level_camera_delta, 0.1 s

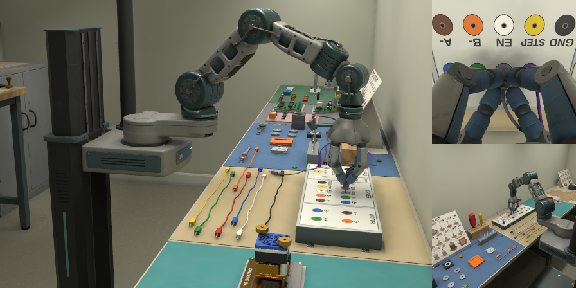R 348 436 1392, 0 100 0, 84 0 55, 11, tips 0 -14 157, 16 0 157, 0 16 157, -16 0 158. Base. Camera 525, 0 24 97, 100 -1 0

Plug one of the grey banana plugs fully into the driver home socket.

R500500500500500500491t500505500i496500500m500495500r499500500 B500500500
